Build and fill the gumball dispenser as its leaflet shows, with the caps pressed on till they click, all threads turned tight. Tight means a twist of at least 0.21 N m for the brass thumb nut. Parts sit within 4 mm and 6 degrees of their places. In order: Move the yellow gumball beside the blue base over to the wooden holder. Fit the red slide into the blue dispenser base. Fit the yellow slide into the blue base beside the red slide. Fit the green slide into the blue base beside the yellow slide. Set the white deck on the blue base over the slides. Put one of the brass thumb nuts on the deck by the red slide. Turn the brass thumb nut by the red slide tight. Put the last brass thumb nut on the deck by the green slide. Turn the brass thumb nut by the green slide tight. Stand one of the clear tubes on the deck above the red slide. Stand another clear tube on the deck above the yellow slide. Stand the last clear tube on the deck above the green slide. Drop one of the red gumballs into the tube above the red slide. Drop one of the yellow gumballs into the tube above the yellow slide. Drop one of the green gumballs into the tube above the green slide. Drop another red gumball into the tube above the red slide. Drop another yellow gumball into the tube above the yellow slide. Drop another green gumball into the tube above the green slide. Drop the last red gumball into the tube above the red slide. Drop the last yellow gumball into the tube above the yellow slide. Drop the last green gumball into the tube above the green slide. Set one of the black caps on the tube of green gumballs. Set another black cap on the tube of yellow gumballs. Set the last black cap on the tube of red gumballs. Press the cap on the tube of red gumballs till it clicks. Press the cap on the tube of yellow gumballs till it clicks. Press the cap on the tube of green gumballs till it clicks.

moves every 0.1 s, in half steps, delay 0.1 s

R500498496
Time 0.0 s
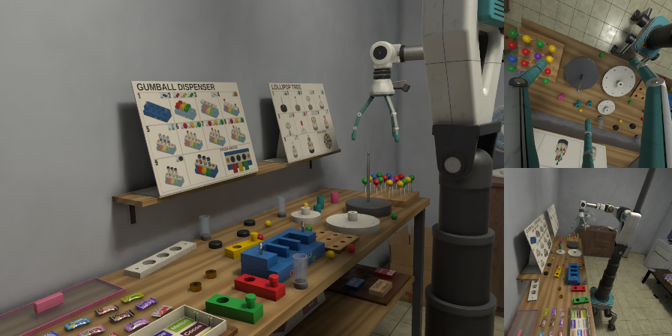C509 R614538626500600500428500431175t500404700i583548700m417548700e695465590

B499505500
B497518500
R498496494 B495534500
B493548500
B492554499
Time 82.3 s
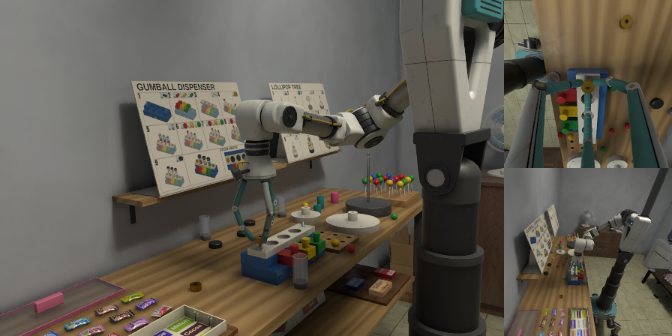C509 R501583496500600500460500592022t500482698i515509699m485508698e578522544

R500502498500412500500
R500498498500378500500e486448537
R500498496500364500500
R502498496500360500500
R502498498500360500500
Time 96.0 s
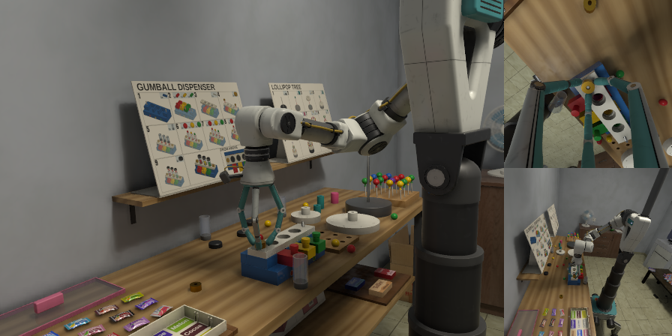C509 R501586496500600500514499599030t500479699i519511700m482511699e580526541

R500498498500368500500t500499500m498500500
R500498498500360500500
R502498496500358500500m499500500e484440537
R502498498500358500500t500499501
R502498498500358498500
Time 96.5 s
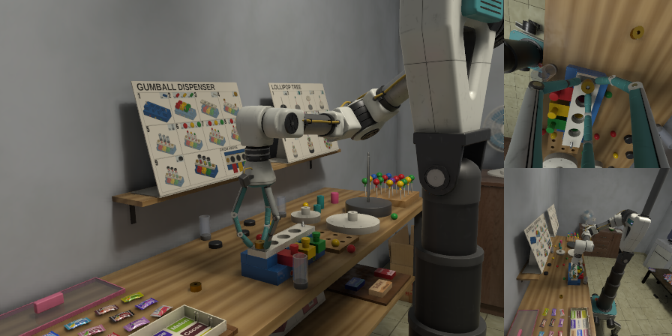C509 R501586496499600501432499573034t500477699i521512700m480512699e576515549

R500498498500360498500
R500498498500360498500e481446521
R500498496498360500500
R500498496498358500500
R500498498500358500500
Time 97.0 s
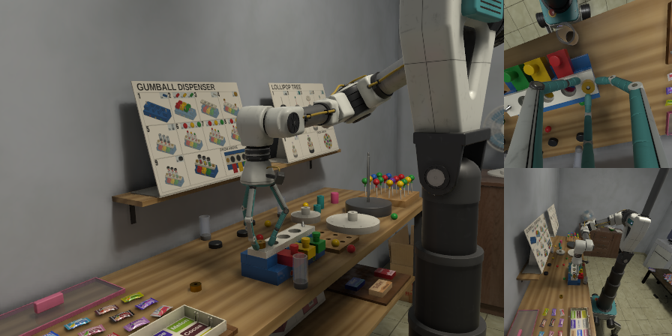C509 R501586496500600500402500480035t500476700i521512700m480512699e572504554

R500498498500358500500e479446511
R500498498500358500500
R500498498500358500500
R500498498500360500500
R500498496500360500500
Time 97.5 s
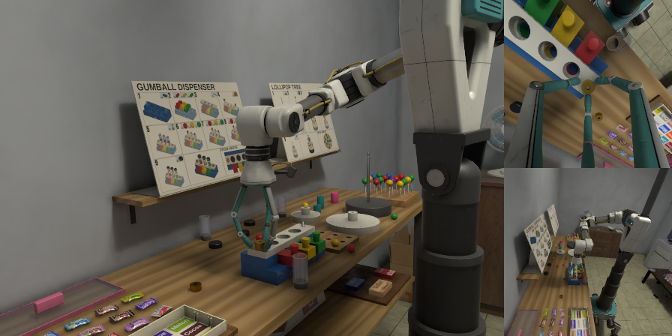C509 R501586496500600499476499403035t500476700i521512700m480512699e568492556

R500498496500358500500
R500498496500358500500e480454499
R500500498500358500500
R500498498500360500500
R500498498500358500500
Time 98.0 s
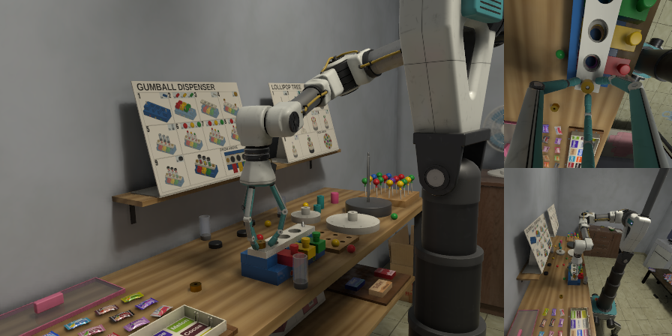C509 R501586496500600499563499422035t500476700i521512700m480512699e564484556

R500498496500358500500
R500498496500358500500e486464495
R500498498500360500500
R500498498500360502500
R500498498500358500500
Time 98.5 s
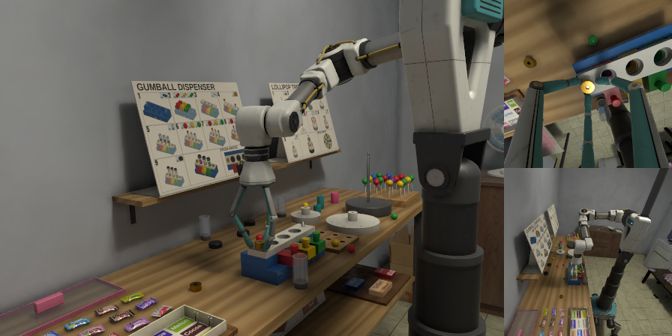C509 R501586496501600500597499523035t500476700i521512700m480512699e560476555

R500498496500384500500t500506500i495497500m504497500e490472495
hold
R500498498500474500500t500506500i495497500m504498500
Rt500506499i498499499m504498500
R502500498500502500500t500501499m505498500
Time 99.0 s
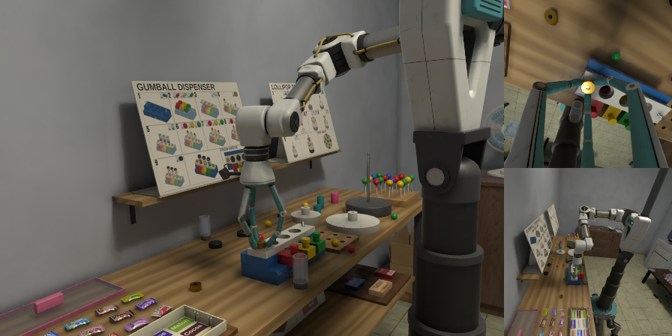C509 R501586496500600500567499574026t500481700i517510700m483510700e559472554

Rt500507498i491495497m507496498
Rt500513495i484491494m514492494
R500498498t500514496i483490494
R500498498500508500500
R500498498500546500500
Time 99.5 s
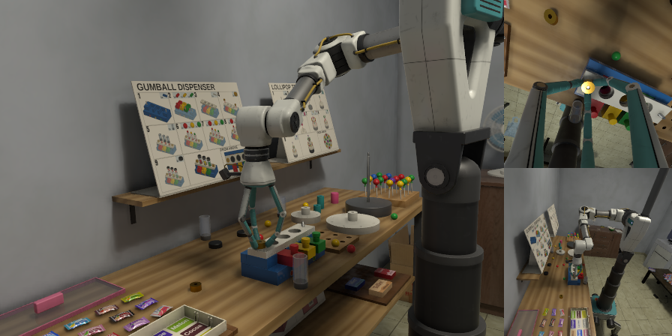C509 R501586496500600500568500573023t500482699i515509699m485508699e559472554

R502498498500590500500i485490495m514493495
R502498498502624500500e512528507
R500498498502638500500
R500498498502640500500i484492494m512491495
R500498498500642500500t500514495i482492493m514490494e516534507
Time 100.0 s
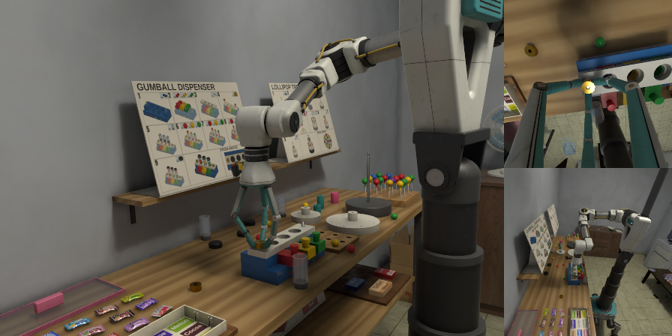C509 R501586496501600500599499512022t500483699i516508700m486509699e561476555

R502498498500642500500t500512496i483493494m512490495
R502498498500642500500
R502498498500642500500
R502498498500642500500t500514496i483491494m515490494e516536503
R502498496500642500500t500512496i485492495m513491495
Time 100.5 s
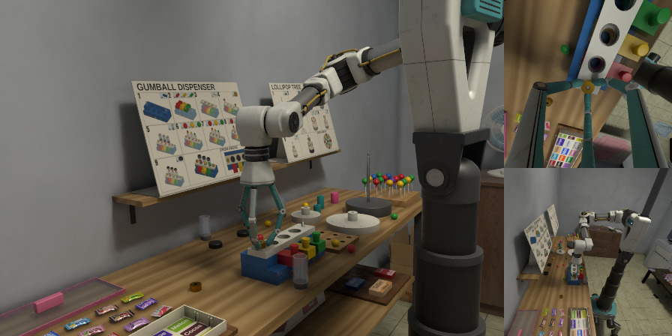C509 R501586496500600499554499416022t500482699i515509699m484508699e565486556

R500498496500642500500t500514496i483491494m516490494
R500498496500642500500t500516495i481489493m518489493
R500498496500642500500t500518494i479488492m520488492
R502498496500642500500m519488492e518542495
R502498496500644500500t500512497i485492495m513491495
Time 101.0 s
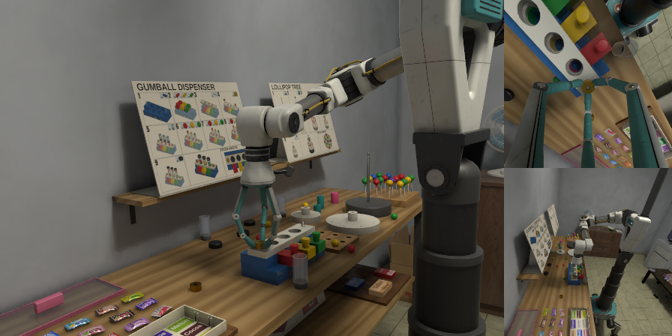C509 R501586496500600499465499406022t500483699i515508699m485509699e568493556

R500498496500644500500
R500498496500642500500t500513496i484491494m514490494
R500498496500642500500t500515495i482490493m516489493
R500498496500642500500t500513496i484491494m514490494e517548485
R500498496500642500500t500512497i485492495m513491495
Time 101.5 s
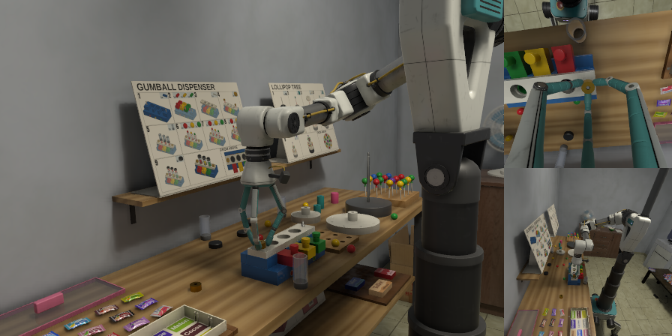C509 R501586496499600500402499482022t500483699i515509699m485509699e572503554

R500498496500642500500t500513496i483490494m515489494
R500498496500642500500t500512497i485492495m513490495
R500498496500642500500t500513496i484491494m514490494e516554473
R500498496500642500500
R500498498502642500500t500510497i487492496m512492496
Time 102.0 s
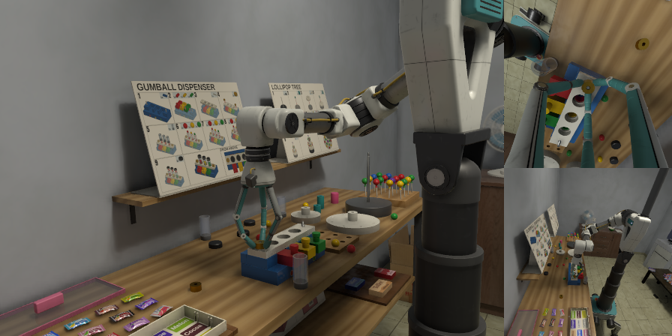C509 R501586496500600500433500575022t500483699i515509700m485509699e576514550

R500498498502642500500t500503499i496497499m504497499e518554463
R500498498502634500500t500499500i501500500m499500500
R500498498500594500500t500499500i501501500m498500500
R500500498500546500500t500498500i501502500m498501500
R500500498500508500500t500498500i501502500m498501500
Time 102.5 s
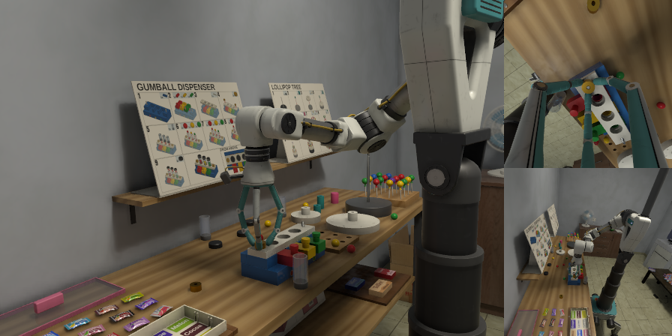C509 R501586496500600500518500598027t500481700i518510700m483510699e580526542

R500498498502486500500t500495500i503502500m496502500
R500498496500446500500m497501500
R500498496500406500500m498501500e486458533
R500498498500374500500
R500498500500362500500i500500499
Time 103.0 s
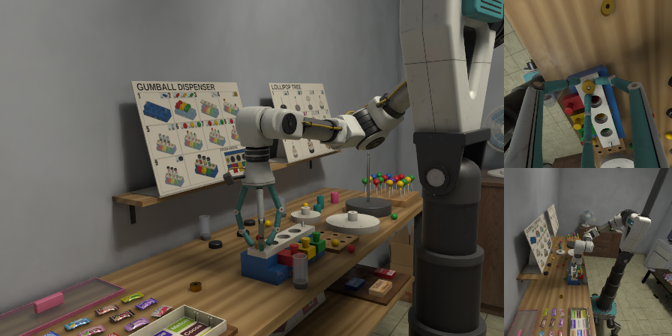C509 R501586496500600500475500597035t500476700i521512700m479511699e578521546

R500498498500360500500e482440537
R502498498500360500500
R502498498500360500500
R502498498500358500500
R500498498500358500500e481444523
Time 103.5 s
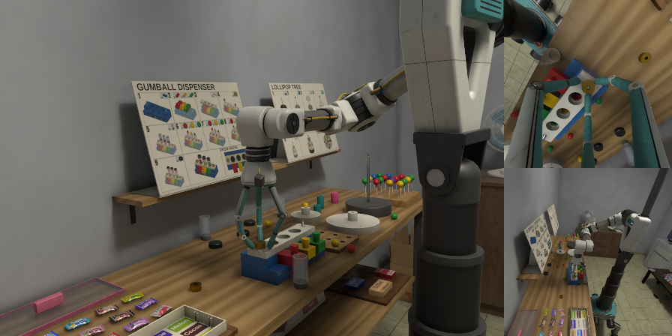C509 R501586496499600500408499540035t500476700i520512699m479512699e575511551

R500498496500358500500
R498498498500358500500
R500498496500358498500
R500498498500360498500
R500498498500360500500e481448509
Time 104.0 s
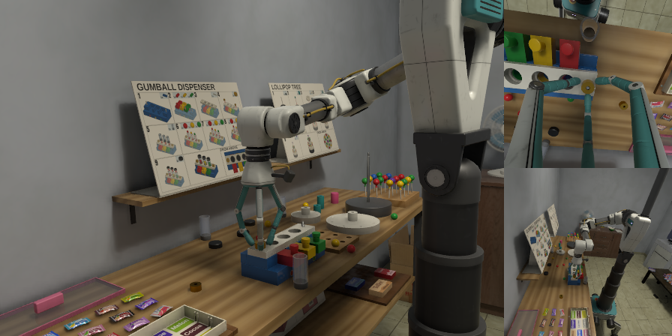C509 R501586496499600500419499442035t500476700i520512699m479512699e571500555

R500498498500360500500
R500498496500358500500
R500498496500358500500
R500498496500358500500
R500498498500358500500
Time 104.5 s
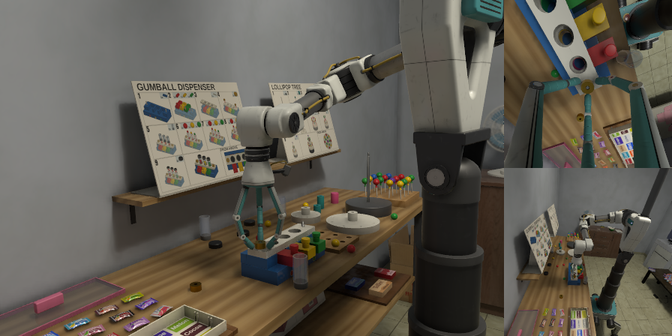C509 R501586496500600499507499400035t500476700i520512699m479512699e567490556

R500498498500358500500e482456499
R500498498500358500500
R500498498500358500500
R502498496500360500500
R500498498500360500500
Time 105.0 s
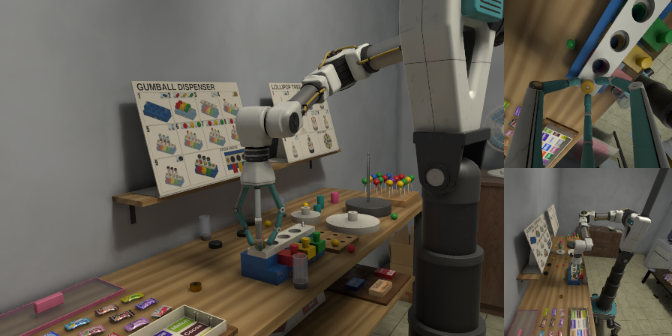C509 R501586496501600500589499454035t500476700i520512699m479512699e563482556

R502500498500360500500e484464493
R500498498500358500500
R500498496500358500500
R500498496500366500500t500503500i498499500m502499500
R500498498500408500500t500505500i493496500m504498500
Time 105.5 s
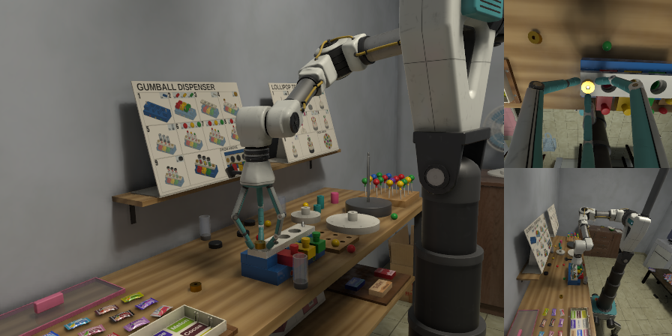C509 R501586496501600500580499560034t500476700i520511699m480511699e559473554

R500498498500454500500t500505500i492495500m504498500
R500498498500488500500t500505500i496498500m504498500
Rt500501500i501501500m504498500
Rm504498500
Rt500505498i493496498m504497498
Rt500511497i484491495m511493496
Rt500513496i482489494m513492495
